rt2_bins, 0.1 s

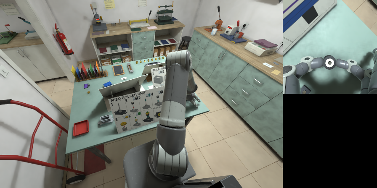R 471 -499 14, 17 -32 -93, -79 -61 7, 29, tips 0 -28 158, 30 113 166, 0 24 159, -30 113 166. Base. Head -20 50. Camera 13 130 865, 60 -22 -77, -34 -94 0

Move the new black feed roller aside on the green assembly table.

0 128 128 128 128 128 128 232 128 128 128 128 128 128 128 128 128 128 128 128 128 128 128 128 128
